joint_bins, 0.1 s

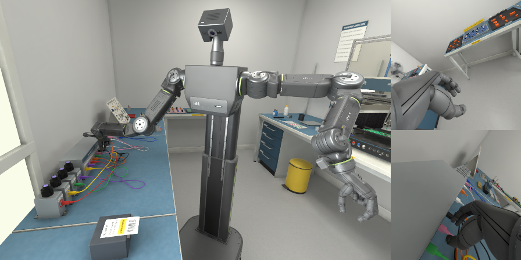R joints 31 15 82 66 -62 -68 72, 235 -680 876, 5 -6 -100, -79 -62 -1, 27, tips 12 20 104, 20 59 105, 5 60 105, -8 33 54, -18 33 48. L joints 58 99 -88 114 39 -63 112, 360 559 1032, 8 -2 -100, -29 -96 0, 26, tips 13 -20 104, 20 -59 106, 5 -59 105, -8 -34 56, -18 -33 50. Torso joints 882. Base. Camera 946 362 1394, -85 -44 -31, -47 88 4

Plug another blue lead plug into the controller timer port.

124 123 132 139 134 129 120 89 128 128 128 128 128 128 128 128 128 128 128 128 128 128 128 128 128 128 128 128 128 128 81 128 128 128 128 128 128 128 128 128 128 128 128 128 128 128 128 128 128 128
